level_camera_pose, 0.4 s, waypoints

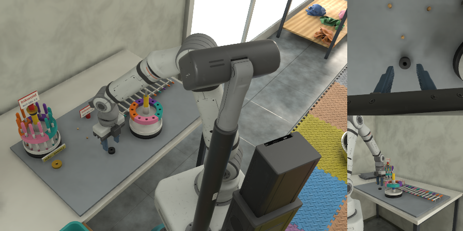R -173 972 814, 0 100 0, 64 0 77, 44. Base. Camera 1033, 4 70 71, 100 -6 0
R457743454500600500564500577044 B500500500

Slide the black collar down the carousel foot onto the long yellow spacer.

R457752453501600500564500577044
